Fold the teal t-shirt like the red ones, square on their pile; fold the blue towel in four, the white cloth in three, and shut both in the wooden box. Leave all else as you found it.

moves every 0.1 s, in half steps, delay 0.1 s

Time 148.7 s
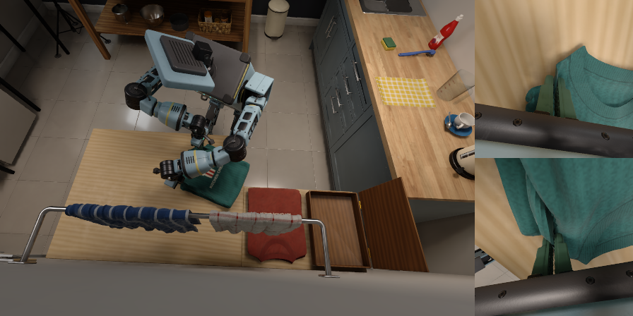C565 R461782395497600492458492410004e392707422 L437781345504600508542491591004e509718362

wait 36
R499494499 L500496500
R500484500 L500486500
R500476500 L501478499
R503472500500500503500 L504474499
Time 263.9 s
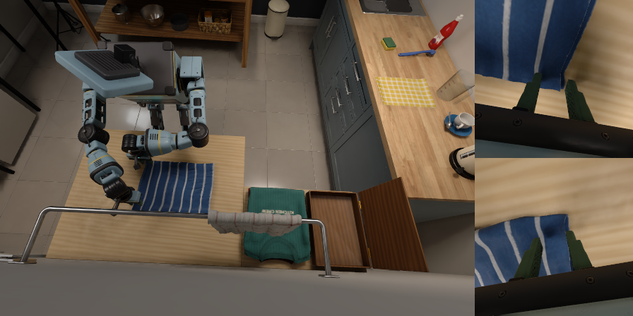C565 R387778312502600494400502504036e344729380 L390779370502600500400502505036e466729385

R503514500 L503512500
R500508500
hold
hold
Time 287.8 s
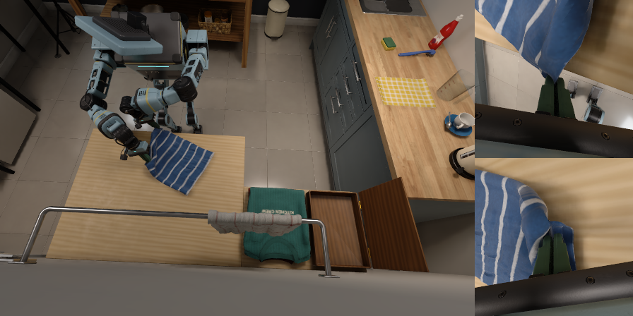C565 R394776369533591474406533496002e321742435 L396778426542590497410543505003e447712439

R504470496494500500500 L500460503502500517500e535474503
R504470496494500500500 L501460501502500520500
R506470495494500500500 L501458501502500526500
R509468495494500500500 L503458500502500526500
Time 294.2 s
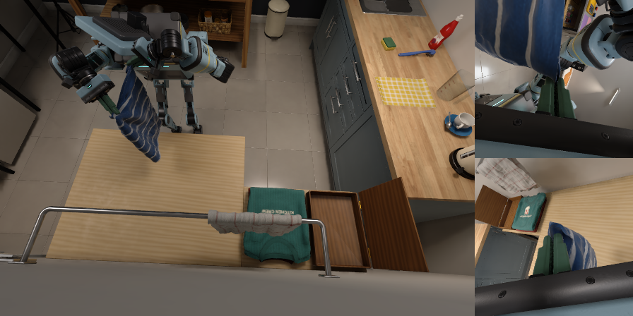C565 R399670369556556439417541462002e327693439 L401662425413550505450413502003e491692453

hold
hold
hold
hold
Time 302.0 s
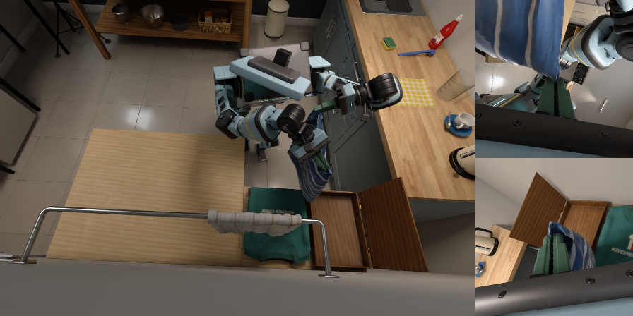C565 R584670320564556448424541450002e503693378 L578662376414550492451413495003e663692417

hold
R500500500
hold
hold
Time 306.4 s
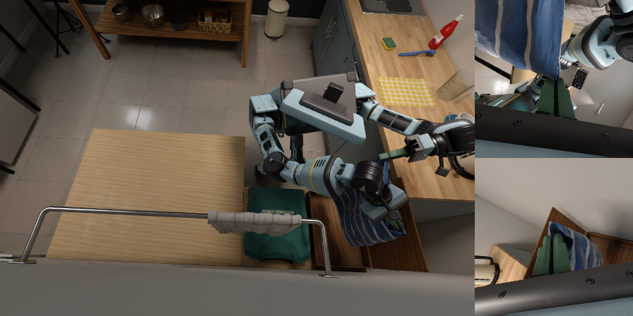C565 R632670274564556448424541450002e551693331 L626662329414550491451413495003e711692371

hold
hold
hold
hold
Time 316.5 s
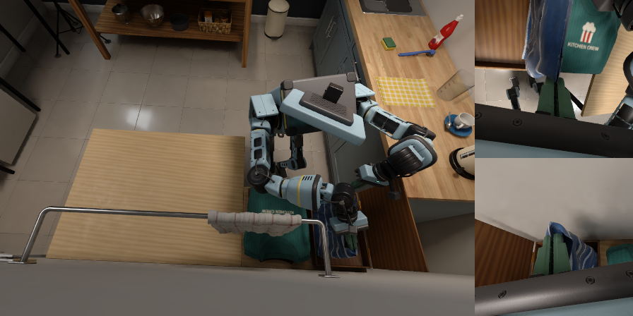C565 R616712260531562428405523479002e536713325 L619703315468594489406469510003e692688363

hold
hold
R501490499496500498500 L501490501
R501478499490498498500 L500482500
R499468499485496498500 L499474501
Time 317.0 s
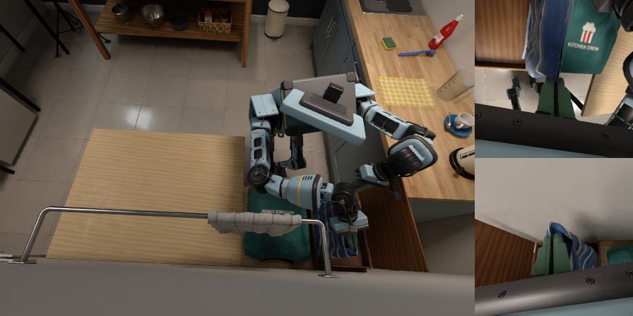C565 R616711260532561427405523478002e536713325 L619702315468594489405469510003e691688363

R499464499483496499500 L499472501500500503500
R499462499482496498500 L497470500
R499460499479496498500 L497468500
R497462500477496499500 L497466500500500503500
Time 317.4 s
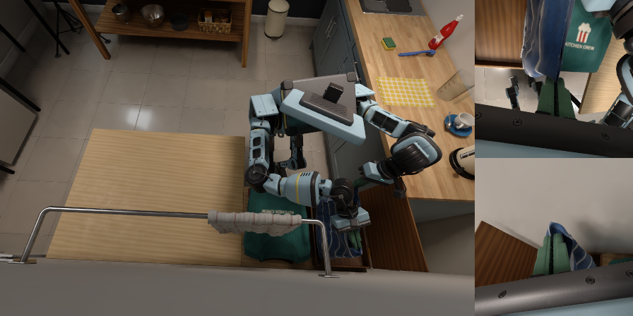C565 R616704260534552422406522473002e534712326 L619697315467594489406468510003e689686363

R497464500476496497500 L496464501
R494468500476496497500 L496462501500500503500
R493470498477496499500 L496460501501500504500
R493472498476496500500e477502502 L491458502
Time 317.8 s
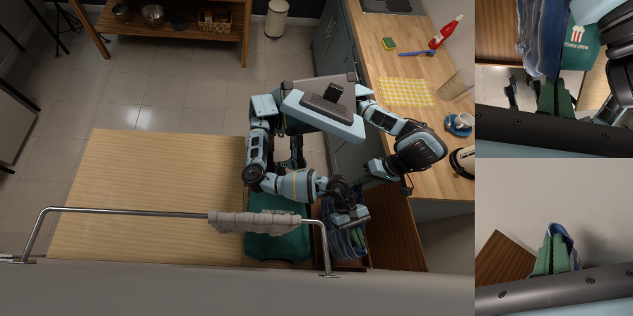C565 R615696260537536415407517467002e530712326 L618688315465593489406466510003e685682364

R490474498476496500500e473502503 L489458502500500503500
R486480496477496499500 L484466503500500503500
R483488496479496500500 L484476503500500503500
R482494495483496502500 L481486503500502503500
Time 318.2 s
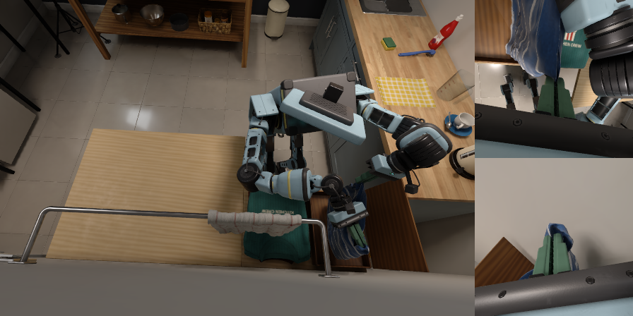C565 R613690261541522411409512461002e525713327 L615681315463592489407464510003e679678365

R478498496487498501500 L480490505
R472502496 L478494506
R471504494 L480494505
R481504493 L487494504
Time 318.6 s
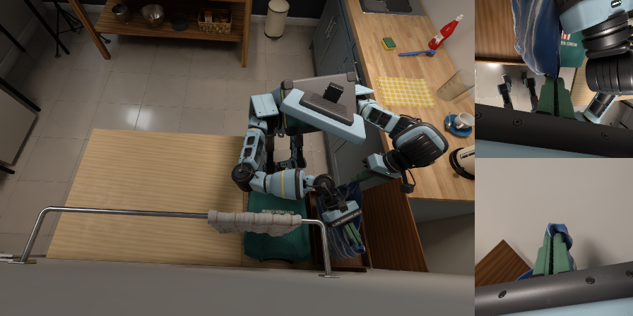C565 R609689261542517411409510459002e520715328 L612680315463592489407464510003e675677365

hold
hold
hold
R497506494
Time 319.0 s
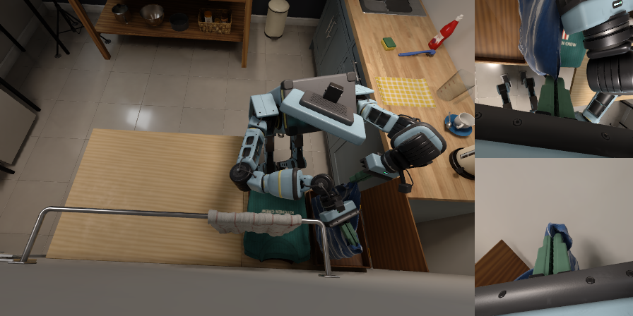C565 R606689261542517411409510459002e518715328 L610680315462592489407463510003e674677365

hold
hold
hold
hold
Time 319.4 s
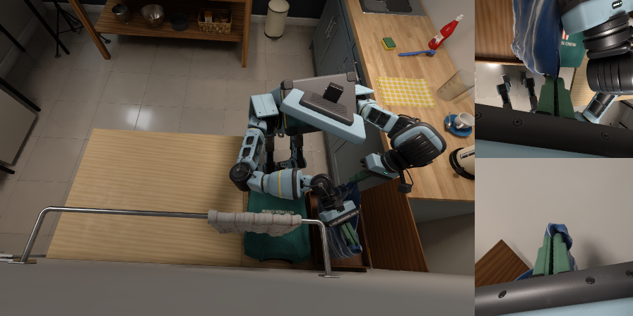C565 R606689261542517411409510459002e518716328 L610680315462592489407463510003e674677365

hold
hold
hold
hold
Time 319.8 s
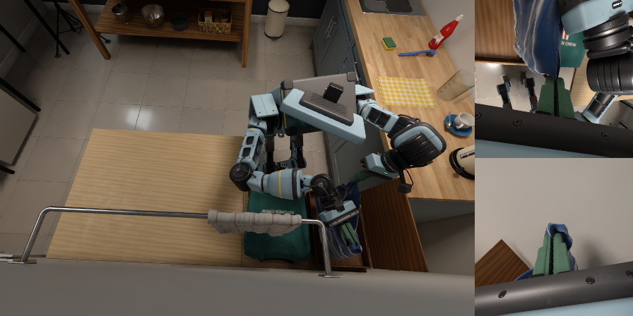C565 R606689261542517411409510459002e518716328 L610680315462592489407463510003e674677365

hold
hold
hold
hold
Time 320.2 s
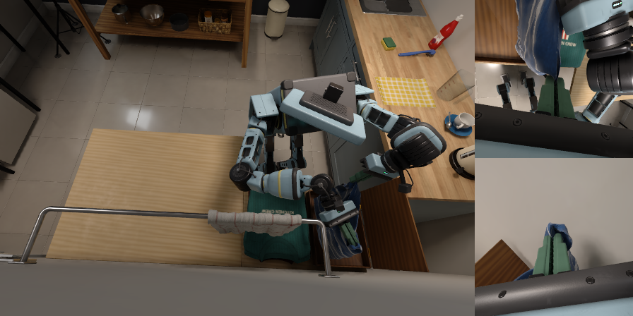C565 R606689261542517411409510459002e518716328 L610680315462592489407463510003e674677365

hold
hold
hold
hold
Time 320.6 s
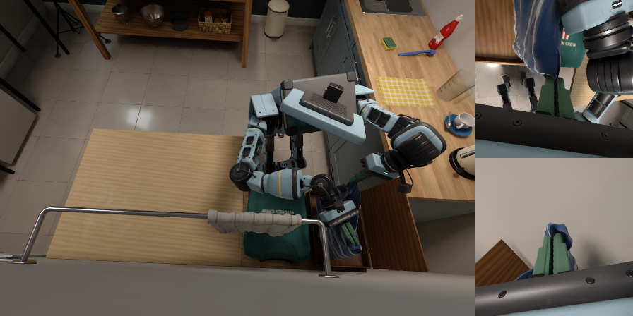C565 R606689261542517411409510459002e518716328 L610680315462592489407463510003e674677365

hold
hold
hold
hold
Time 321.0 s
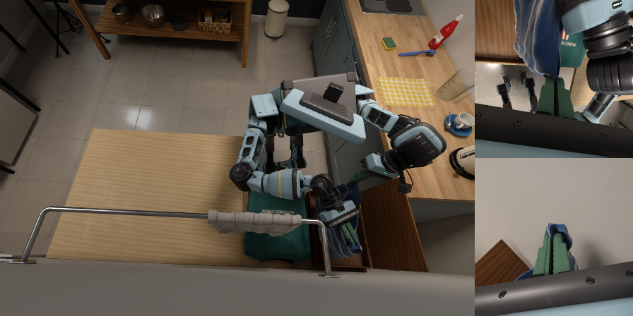C565 R606689261542517411409510459002e518716328 L610680315462592489407463510003e674677365

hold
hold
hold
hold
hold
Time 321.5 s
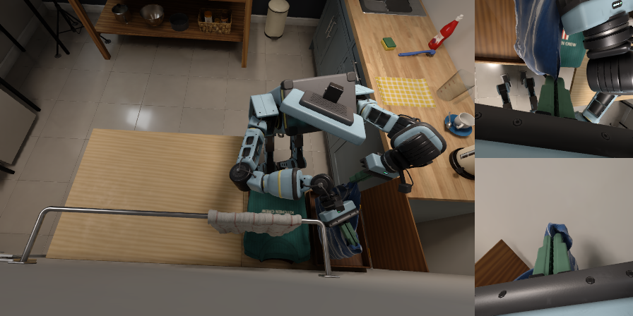C565 R606689261542517411409510459002e518716328 L610680315462592489407463510003e674677365

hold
R490506495496504504500 L501496504
R482508495496510504500 L501498504
R475510496496514504500
R473514497496516504500 L503498503500500503500
R475512496494514505500 L503500503
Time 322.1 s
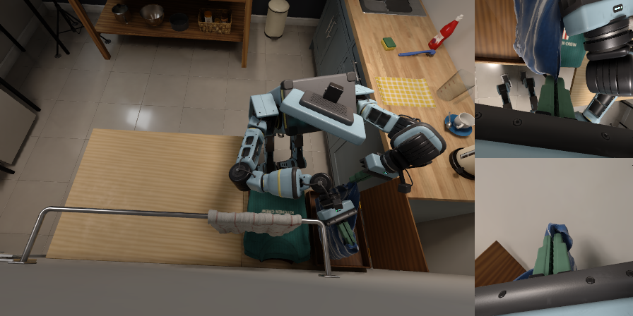C565 R604689262538516409408508463002e517716329 L610681315463592489407464510003e674677365

R476510495496512504500e490496504
R483508494497508503500e494494503
R492506494e499502501 Le504492507
hold
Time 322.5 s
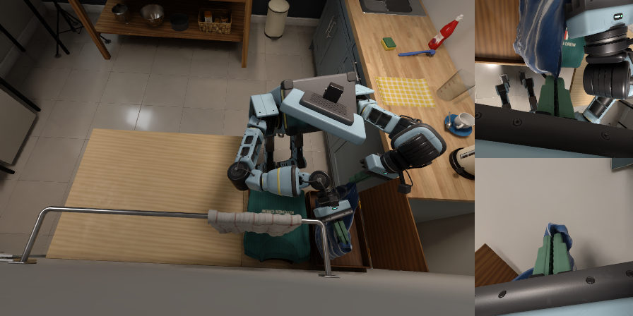C565 R599690262530515406405506471002e515715329 L610681315462592489408463510003e675678364

R499506493497502503500
hold
hold
hold
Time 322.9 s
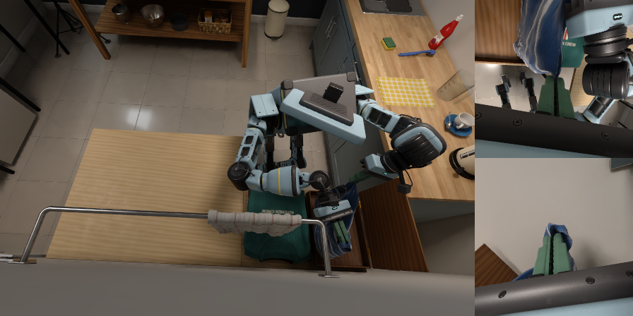C565 R599691262529515406404506471002e516715329 L610681315462592489408463510003e676677365

hold
hold
hold
hold
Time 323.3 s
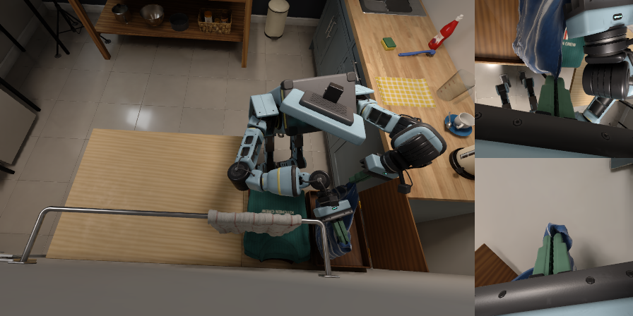C565 R599691262529515406404506471002e516715329 L610681315462592489408463510003e676677365

hold
hold
hold
hold
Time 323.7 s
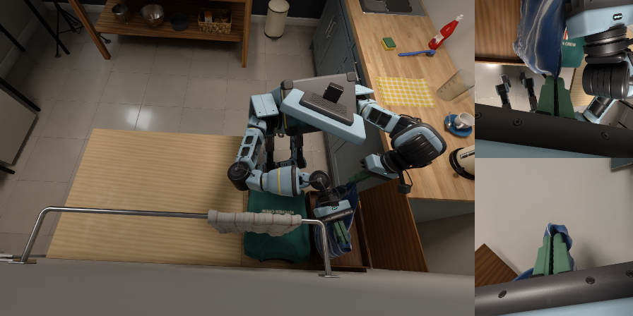C565 R599691262529515406404506471002e516715329 L610681315462592489408463510003e676677365

hold
hold
hold
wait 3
R489508494498504504500 L496496504
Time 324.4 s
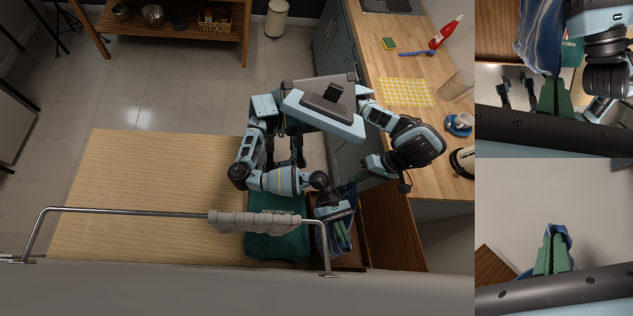C565 R599691262529515406404506471002e516715329 L610681315462592489408463510003e676677365

R482510495498508504500 L487498504
R478512496498510504500 L483500505
R480512496498508504500 L483500505
R487510495
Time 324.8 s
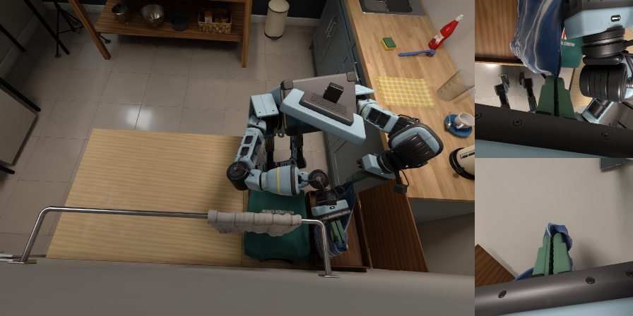C565 R596692263525516405403505475002e515715329 L607682315462592489408463510003e674677365

hold
R497506494499504501500 L501496504
hold
hold
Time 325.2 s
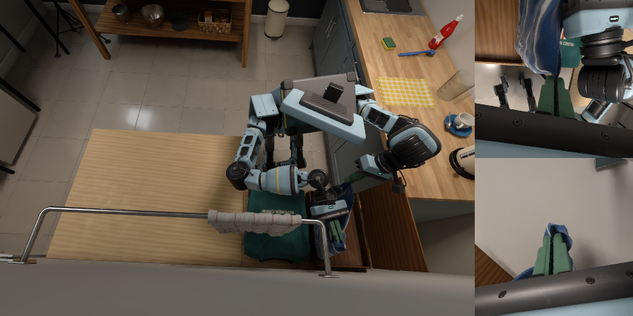C565 R595692263524516404403505477002e514716330 L607682315462592489408463510003e673677365

hold
hold
hold
hold
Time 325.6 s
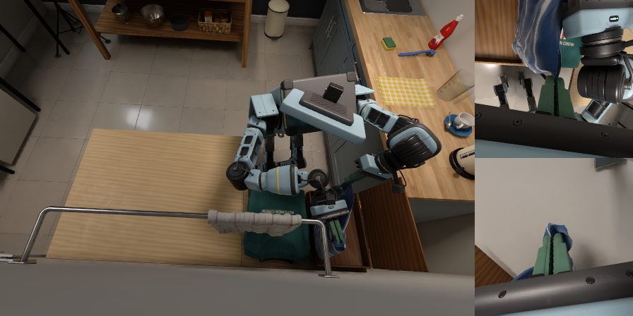C565 R595692263524516404403505477002e514716330 L607682315462592489408463510003e674677365

hold
hold
hold
hold
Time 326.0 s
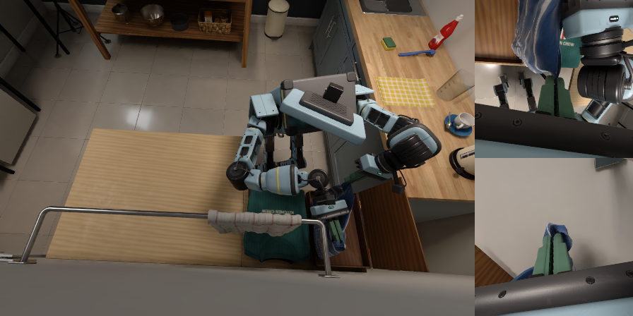C565 R595692263524516404403505477002e514716330 L607682315462592489408463510003e674677365

hold
hold
R506512492500500503500 L508504503499502499500
R516520491501498501500 L515512502
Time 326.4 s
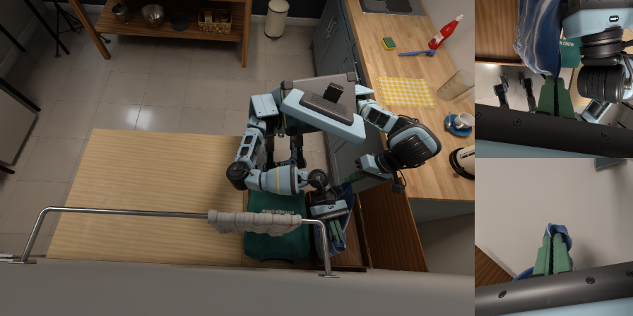C565 R595692263524516404403505477002e514716330 L607683315462592489408463510003e674677365

R526524490503496500500 L524514500
R533522492504496502500 L530512500
R536520492506494500500 L534510502500500500500
R540520493506494500500e526500493 L538512500499500499500
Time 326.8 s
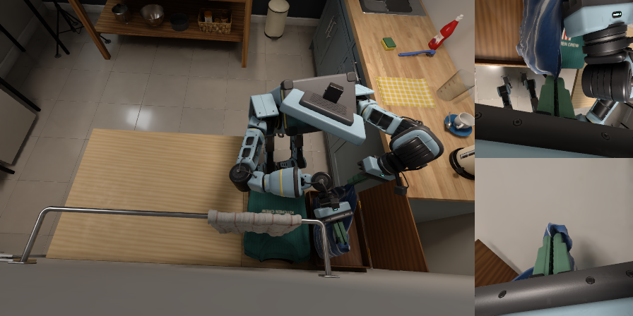C565 R601696262527520406404506473002e517717328 L612686315462592489408463511003e679680364

R544522492507494499500e529496493 L541514501
R547522490510494499500e536498492 L545516499499500496500
R549524491514494498500 L545520499496500496500
R549526491517496498500 L543524499495500494500
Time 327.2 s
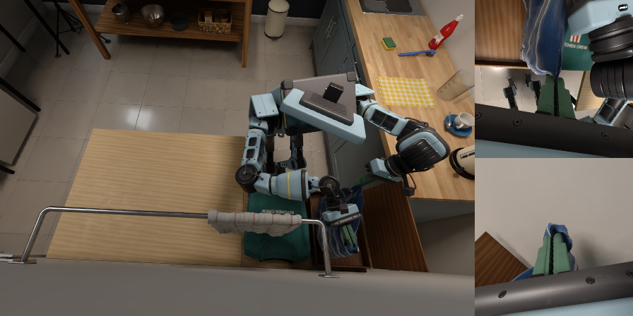C565 R611700261533526409405510469002e524717327 L620689314465593488407466511003e687682364

R549534491518496499500 L543530499493498493500
R547534492518498499500 L543532499490498492500
R543538494517500498500 L538536500490498492500
R543540494517500498500 L535540500489498491500e543514515
